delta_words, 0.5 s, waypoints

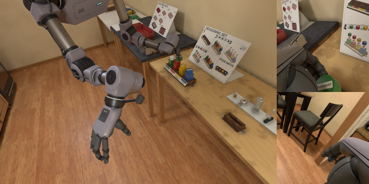R -135 485 311, 8 99 -11, -63 -3 -78, 96, tips 15 -12 123, 26 105 124, 5 106 125, -16 106 122, -40 102 103. L 223 657 1136, 23 97 -1, -8 1 -100, 37, tips 15 -17 124, 23 -70 126, 5 -68 125, -12 -43 56, -28 -40 50. Base. Camera 809, -8 64 76, 99 13 0

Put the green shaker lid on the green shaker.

R right 0 L left 36 down 12 away 92 tipnear 2 ccw 23 tipleft 12 close 15t503469492i499516496m500513495r500500500l500500500 B500500500
